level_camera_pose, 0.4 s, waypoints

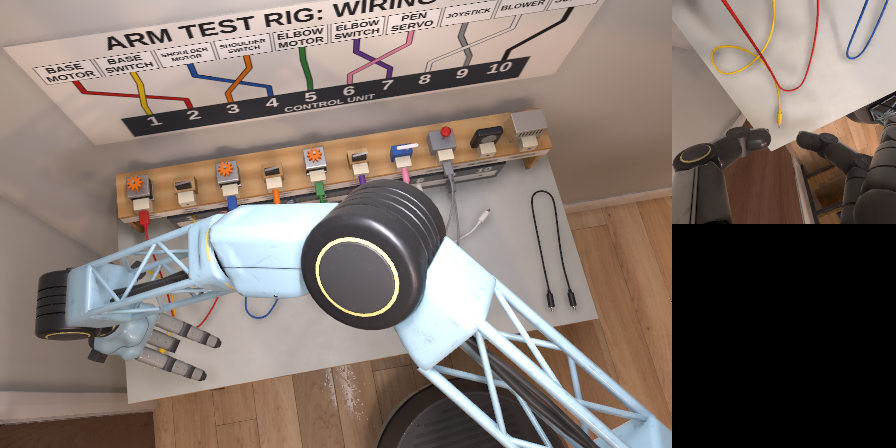R -340 1023 107, 6 100 -3, 93 -7 -36, 30, tips 0 -28 158, 30 125 157, 0 25 160, -30 124 157. Base. Camera 1157, 0 96 30, 100 0 0
R415756277506600497593493464030t500500500i500500500m500500500r500500500 B500500500

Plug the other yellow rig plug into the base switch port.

R414779275506600498595493470030t500501500i500499500m500501500
